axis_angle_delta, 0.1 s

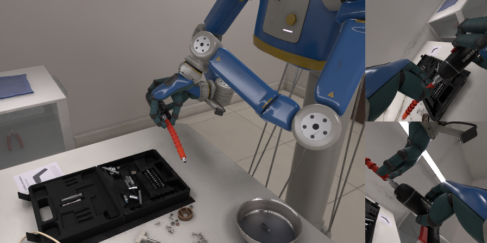R 458 -125 177, 87 -12 -48, 47 -7 88, 38, tips 13 18 124, 21 71 125, 3 72 125. L 474 1 179, 2 5 -100, -99 13 -1, 9, tips 14 -33 124, 21 -57 125, 4 -57 125. Base. Camera 758 751 620, -35 -80 -48, -91 40 0

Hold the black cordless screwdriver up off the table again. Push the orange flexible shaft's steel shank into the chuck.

right position: -0.1 0.5 0.1; rotation: 0.03 0.22 0.98 0.6; gripper: 2.4; thumb: 0.4 2.7 -0.7; index: 0.0 -1.7 -0.5; middle: 0.1 -0.8 -0.2
left position: -0.1 -0.1 0.2; rotation: -0.67 -0.18 -0.72 0.6; gripper: 0.0; thumb: 0.3 -2.4 -0.9; index: -0.1 1.4 -0.6; middle: 0.0 1.0 -0.5
base: 0.0 0.0 0.0
